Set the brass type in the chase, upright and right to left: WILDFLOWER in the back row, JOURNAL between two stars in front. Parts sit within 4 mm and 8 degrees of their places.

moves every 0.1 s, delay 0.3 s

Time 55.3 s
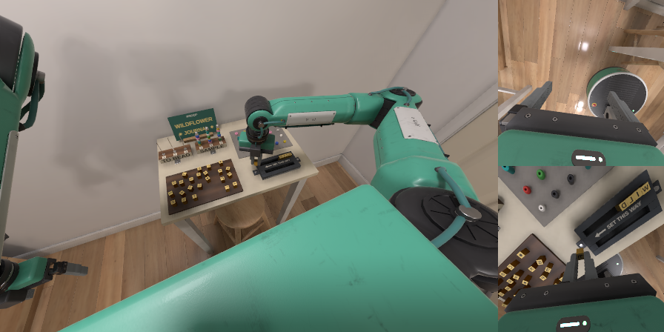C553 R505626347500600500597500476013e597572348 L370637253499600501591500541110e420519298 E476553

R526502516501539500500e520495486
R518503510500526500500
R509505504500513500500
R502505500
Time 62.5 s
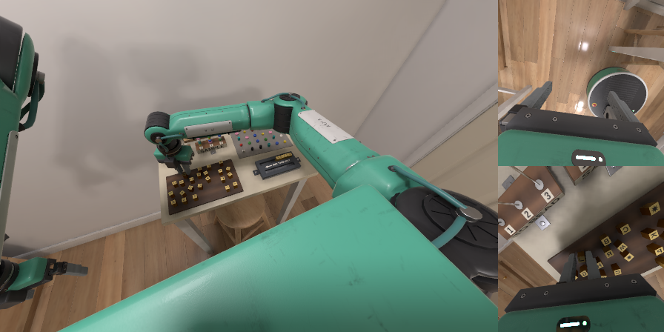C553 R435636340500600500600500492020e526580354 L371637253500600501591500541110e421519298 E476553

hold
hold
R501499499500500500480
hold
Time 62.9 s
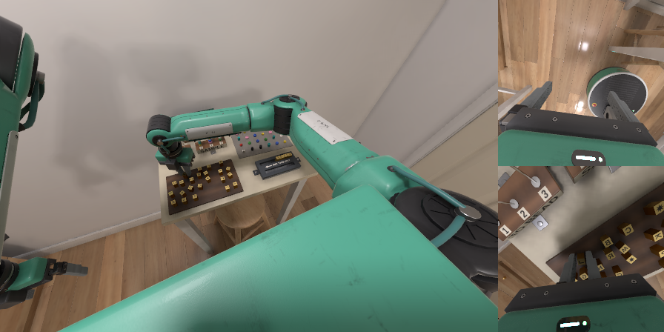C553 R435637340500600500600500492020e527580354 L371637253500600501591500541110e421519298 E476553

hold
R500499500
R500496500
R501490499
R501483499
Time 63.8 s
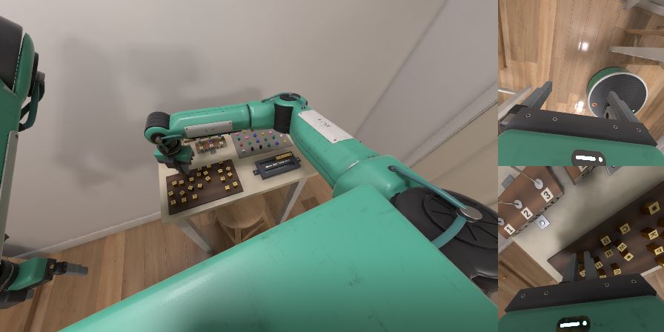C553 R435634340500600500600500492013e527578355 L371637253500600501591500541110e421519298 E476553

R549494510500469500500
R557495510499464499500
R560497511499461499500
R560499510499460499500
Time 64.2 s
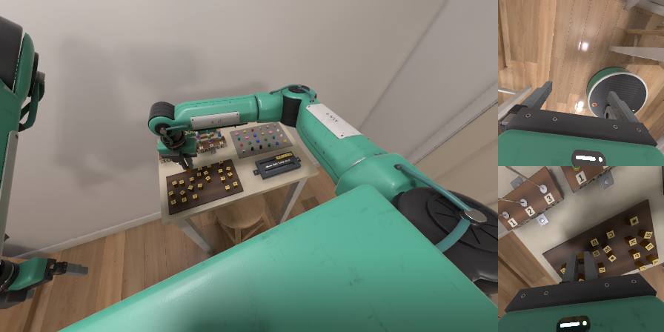C553 R442628342500600501599500510013e534574357 L371638253500600501591500541110e421519298 E476553

R558499510500461499500
R558499511500462500500
R558499511499462500500
R559499511499461499500
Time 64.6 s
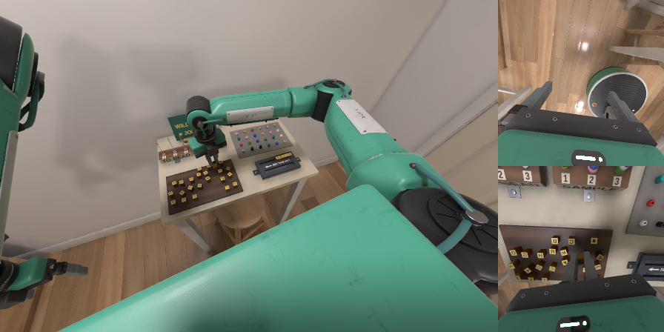C553 R466626346500600500580500560013e558571359 L370637253500600501591500541110e420519298 E476553

R558499510500461499500
R557499510500461499500e555491478
R558501510499461499500e553490475
R552502509499465499500
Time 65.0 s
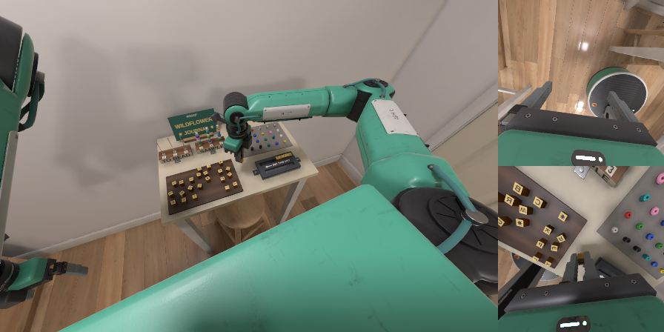C553 R493626352500600500529500596013e589568353 L370637253499600501591500541110e420519298 E476553

R542502507500471500500
R526502505500481500500
R512506502500491499500
R502506499
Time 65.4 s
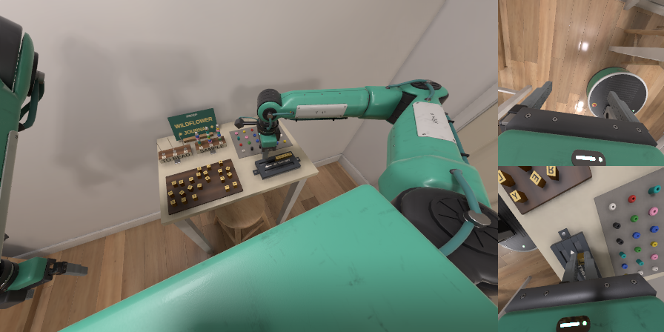C553 R514627356500600500483500598013e606565345 L370637253500600501591500542110e420518298 E476553

hold
R499499499
hold
hold
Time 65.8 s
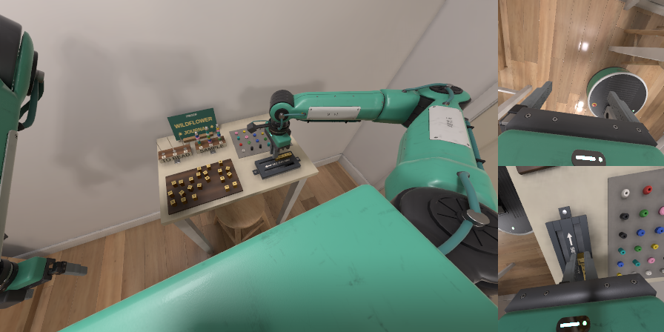C553 R521629358501600500466500594013e611565340 L370637253499600501591500541110e420518298 E476553

hold
hold
R498499498
hold
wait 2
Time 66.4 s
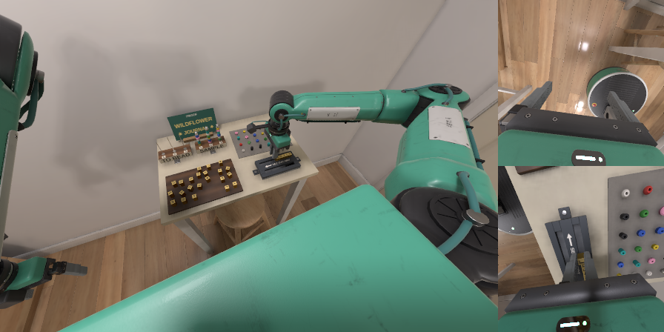C553 R521629358501600500466500594013e611565340 L370637253499600501591500541110e420518298 E476553

R499505499
R499511500
R499513500
R500511499
R501508499
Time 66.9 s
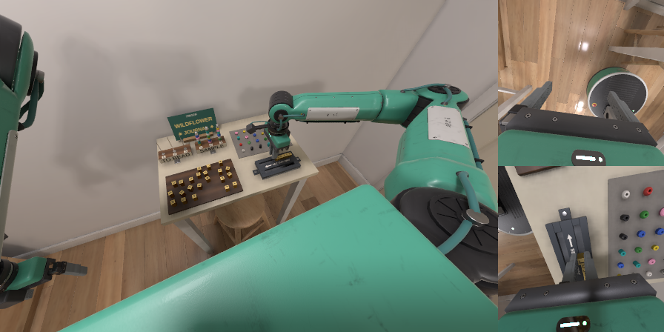C553 R520631357501600500466500594013e611566341 L370637253499600501591500541110e420518298 E476553

R502507500
R502505500
R502502500
hold
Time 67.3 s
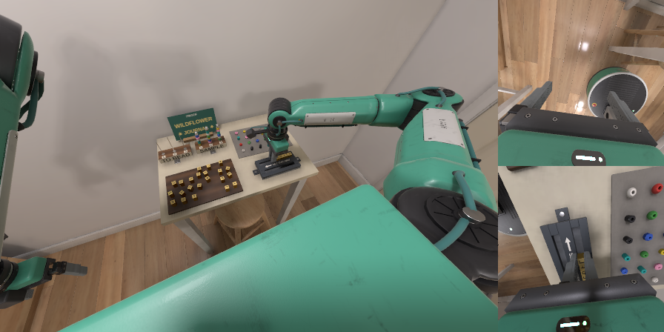C553 R520635358501600500466500594013e611568341 L370637253499600501591500541110e420518298 E476553

R501499499
hold
hold
hold
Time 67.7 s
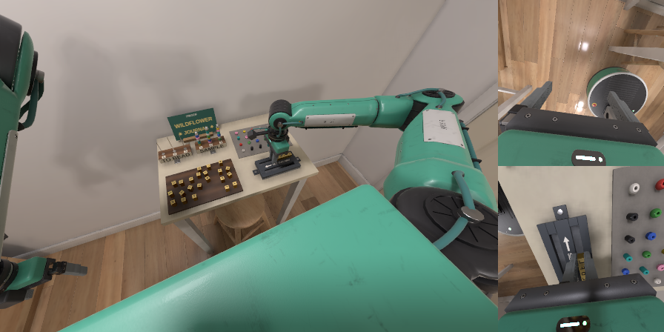C553 R521637358501600500466500594013e611568340 L370637253499600501591500541110e420518298 E476553

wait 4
R500499498500500500510
R500499498500500500507
R500499499
hold
R500494499
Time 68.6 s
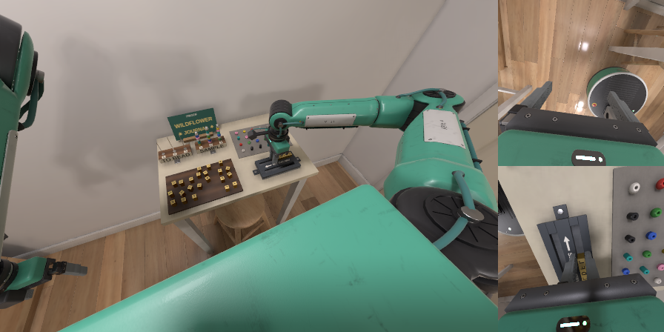C553 R521637358501600500466500594020e611568340 L370637253499600501591500541110e420518298 E476553

R500483499
R493479497500499500500
R481483493
R465487489500498500500e469497521
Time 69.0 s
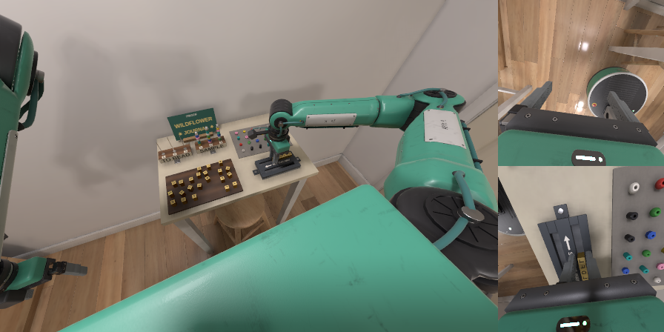C553 R522634358501600500466500594020e612567340 L370637253499600501591500541110e420518298 E476553

R452488485500497500500
R445490482500497500500
R443493481500497500500
R444497481501497500500
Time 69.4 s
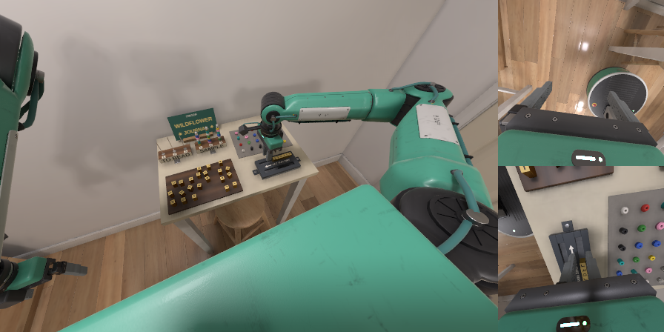C553 R512629355500600500464500593020e606566344 L370637253499600501591500541110e420518298 E476553

R444499481501497500500
R443500481500497501500e441502515
R443499482500497501500
R444499482500497501500
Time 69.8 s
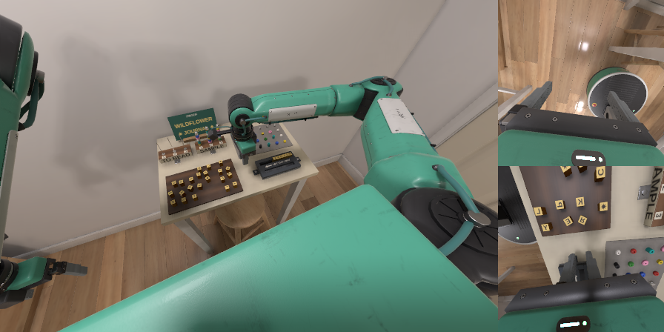C553 R488627347501600501460500592020e583567355 L370637253499600501591500541110e420518298 E476553

R443499481500497500500
R444500482500497500500
R444500482500497501500
R445501482501497501500
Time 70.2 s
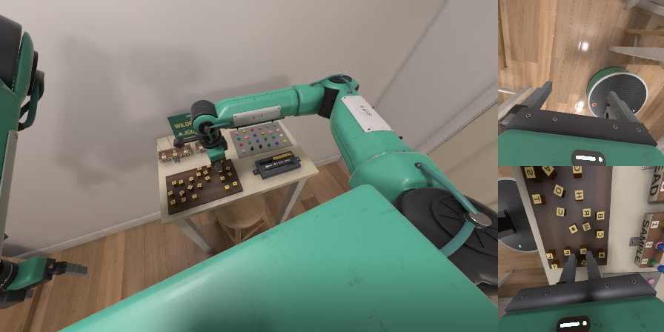C553 R465627340501600500456500590020e558568360 L370637253499600501591500541110e421518298 E476553

R445502482501497501500
R450503484500497500500
R459502486
R474504491500499501500
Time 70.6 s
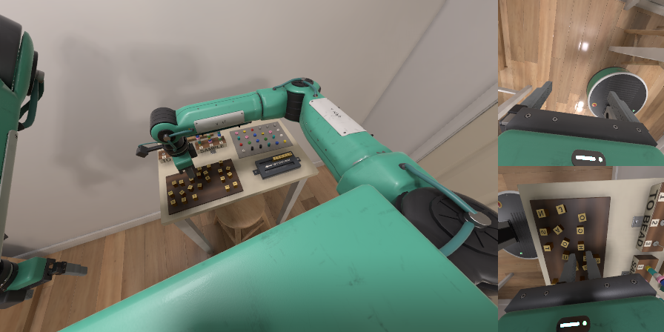C553 R441627332501600500452500588020e533570358 L371637253499600501591500541110e421518298 E476553

R490507496
R500508499
R502504500
R501500500
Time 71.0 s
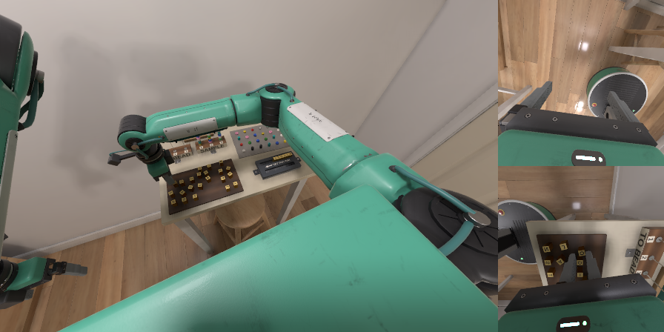C553 R426630328501600500450500587020e516571352 L371637253500600501591500541110e421518298 E476553

hold
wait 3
R502499500
hold
hold
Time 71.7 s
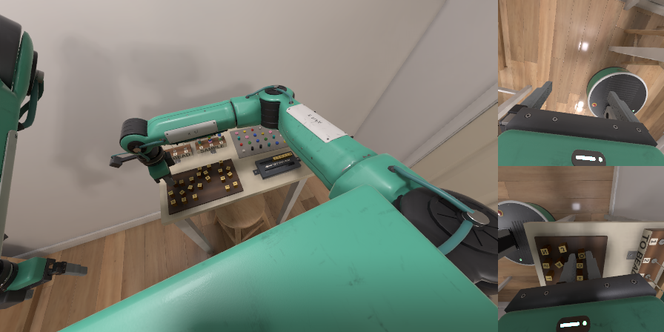C553 R426631328500600500450500587020e516572352 L371637253500600501591500541110e421518298 E476553

R501499500
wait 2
R500503500
R500507500
R501510499
R501511499
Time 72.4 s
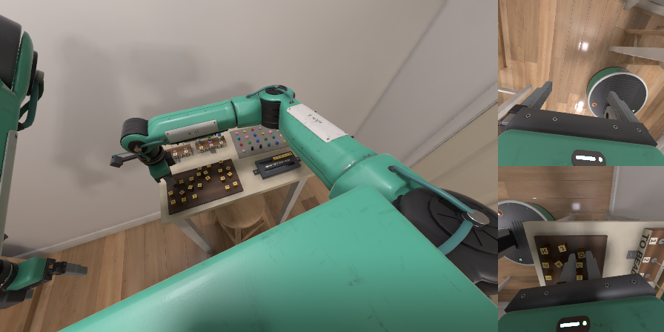C553 R426631328500600500450500587020e516572352 L371637253500600501591500541110e421518298 E476553

R501509499
R501506499
hold
hold
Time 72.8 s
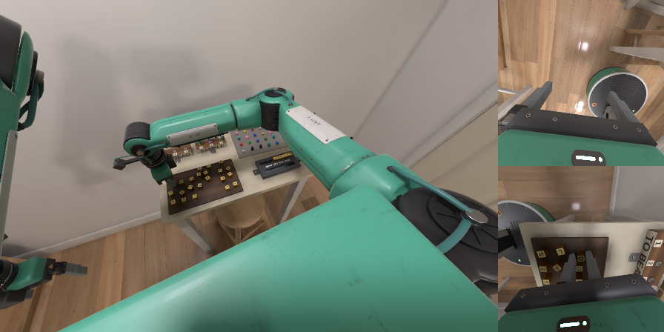C553 R426635328500600500450500587020e516575352 L371637253500600501591500541110e421518298 E476553

hold
R501499500500500500480
hold
hold
